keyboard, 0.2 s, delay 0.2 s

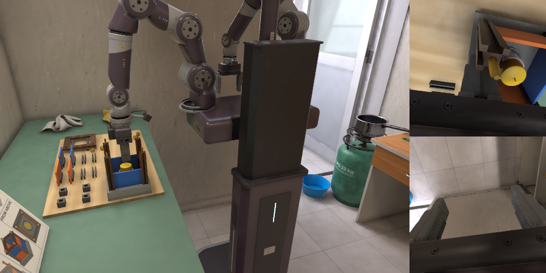R 115 349 1320, 0 100 0, -94 0 -34, 94. L -269 469 865, 1 100 0, 34 0 -94, 4. Base. Camera 563, 0 41 91, 100 -1 0

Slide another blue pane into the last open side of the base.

L> z10
